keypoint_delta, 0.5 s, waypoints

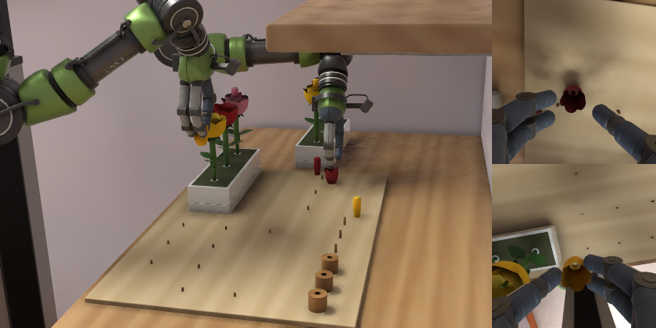R -96 345 1248, 0 100 0, -34 0 -94, 22, tips 0 -20 146, 12 18 147, -12 19 147. L 167 476 1438, 0 100 1, -23 0 -97, 36, tips 0 27 145, 12 -26 146, -12 -26 146. Base. Camera 546, -1 32 95, 100 4 0

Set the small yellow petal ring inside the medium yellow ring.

R508458578486501487509501512t500503499i500498499m500498499 L500500500t500500500i500500500m500500500 B500500500
